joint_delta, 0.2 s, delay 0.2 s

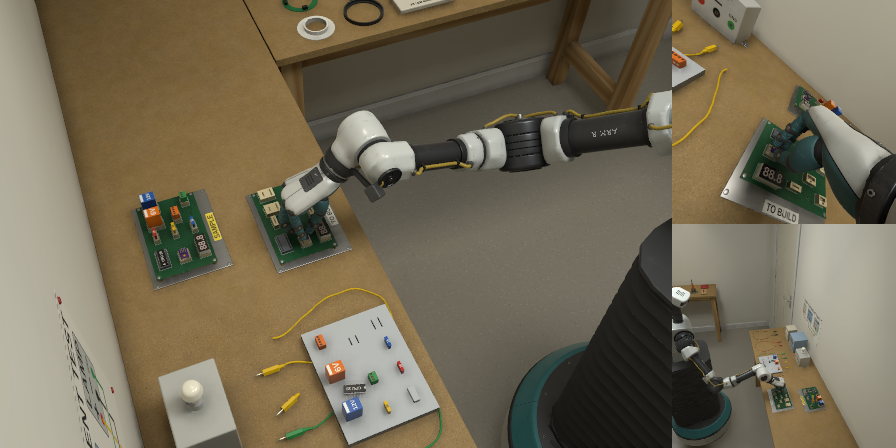R joints 30 46 82 39 -68 6, 564 -544 49, 9 -2 -100, 98 -20 9, 2, tips 16 37 124, 25 52 126, 6 56 126, -10 43 56, -22 42 51. Torso joints 278. Base. Camera 953 172 1140, -33 -51 -80, -84 55 -1

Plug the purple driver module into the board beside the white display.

R481509508513528501498t501511496i498495498m500493496r500499500l500500500 B500500500
